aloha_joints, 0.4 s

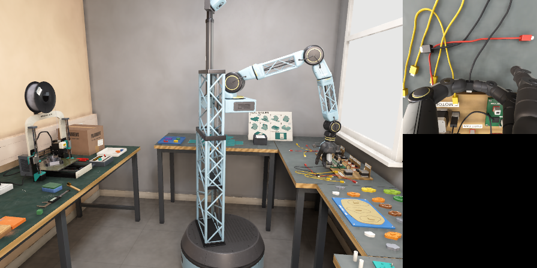R joints 28 66 6 100 -19 19 -76, 625 -237 35, -5 2 -100, 35 94 0, 11, tips 0 -19 157, 30 97 175, 0 15 160, -30 95 176. Torso joints 739. Base. Camera -506 -1774 635, 19 96 -21, 98 -19 0
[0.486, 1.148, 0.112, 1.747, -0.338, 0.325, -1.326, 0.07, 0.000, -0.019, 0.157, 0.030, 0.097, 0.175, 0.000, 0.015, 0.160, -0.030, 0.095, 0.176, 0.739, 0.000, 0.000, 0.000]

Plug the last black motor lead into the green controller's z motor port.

[0.503, 1.076, 0.185, 1.930, -0.453, 0.121, -1.449, 0.00, 0.000, -0.013, 0.154, 0.030, 0.095, 0.176, 0.000, 0.003, 0.153, -0.030, 0.095, 0.177, 0.739, 0.000, 0.000, 0.000]
